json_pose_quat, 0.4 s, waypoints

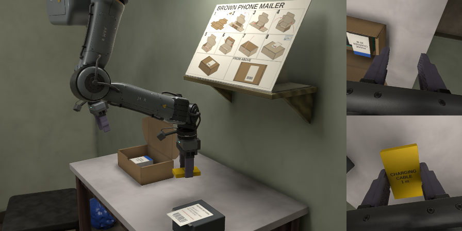R 242 -297 113, 0 0 -100, 29 96 0, 51. L 126 190 162, 25 -8 -96, 1 100 -8, 50. Base. Camera -397 -1261 616, 50 83 -25, 86 -52 0
{"right": {"position": [0.242, -0.297, 0.113], "rotation": [0.003, 0.145, 0.989, -0.002], "gripper": 0.051}, "left": {"position": [0.126, 0.190, 0.162], "rotation": [0.128, -0.002, 0.991, -0.042], "gripper": 0.050}, "base": [0.000, 0.000, 0.000]}

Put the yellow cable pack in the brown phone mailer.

{"right": {"position": [0.220, -0.206, 0.113], "rotation": [0.001, 0.068, 0.998, 0.001], "gripper": 0.050}, "left": {"position": [0.126, 0.189, 0.162]}}
